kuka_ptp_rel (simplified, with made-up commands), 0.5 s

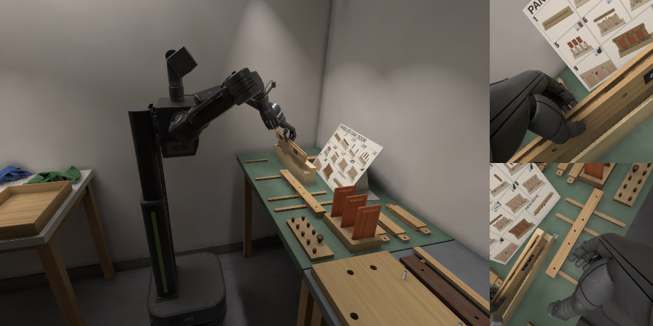R joints 134 38 -111 118 -82 70 -3, 491 -70 348, 44 65 -62, 17 -74 -65, 63, tips 13 1 104, 18 77 106, 3 77 106, -10 77 102, -23 78 90. L joints 108 26 -124 80 78 -41 61, 664 119 170, 2 -5 -100, -100 9 -2, 16, tips 13 -25 104, 18 -54 105, 4 -54 105, -10 -53 102, -23 -51 92. Torso joints 789. Base. Camera 74 -1211 640, 22 89 -39, 97 -24 0

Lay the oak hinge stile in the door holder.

R: PTP_REL {A1 -0.05, A2 0.02, A3 -0.03, A4 -0.07, A5 -0.01, A6 -0.02, A7 -0.08}
L: PTP_REL {A1 -2.01, A2 0.15, A3 -0.31, A4 0.07, A5 -2.13, A6 0.91, A7 2.94}
L: GRIP(1.9)
